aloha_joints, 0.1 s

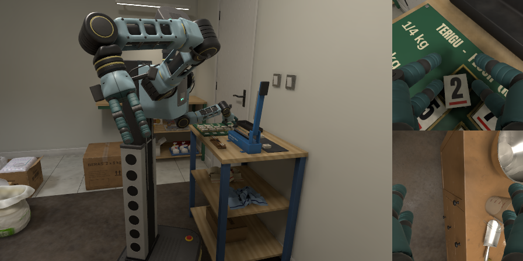R joints 126 25 72 101 -99 -94 -67, 165 -655 320, 40 -14 -91, 38 -88 30, 112, tips 19 -66 131, 19 66 131, -19 66 131, -19 -66 131. L joints -14 16 38 109 -12 -70 134, 339 644 49, 23 73 -65, 95 -31 0, 36, tips 19 26 131, 19 -26 131, -19 -26 131, -19 26 131. Torso joints 718. Base. Camera 369 -1118 468, -16 95 -27, 99 17 2
[-0.238, 0.284, 0.660, 1.903, -0.206, -1.215, 2.346, 0.32, 0.019, 0.026, 0.131, 0.019, -0.026, 0.131, -0.019, -0.026, 0.131, -0.019, 0.026, 0.131, 2.205, 0.443, 1.248, 1.768, -1.725, -1.645, -1.164, 1.00, 0.019, -0.066, 0.131, 0.019, 0.066, 0.131, -0.019, 0.066, 0.131, -0.019, -0.066, 0.131, 0.718, 0.000, 0.000, 0.000]

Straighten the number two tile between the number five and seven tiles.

[-0.238, 0.284, 0.660, 1.903, -0.206, -1.215, 2.346, 0.24, 0.019, 0.022, 0.131, 0.019, -0.021, 0.131, -0.019, -0.021, 0.131, -0.019, 0.021, 0.131, 2.205, 0.443, 1.248, 1.768, -1.725, -1.645, -1.165, 1.00, 0.019, -0.066, 0.131, 0.019, 0.066, 0.131, -0.019, 0.066, 0.131, -0.019, -0.066, 0.131, 0.718, 0.000, 0.000, 0.000]
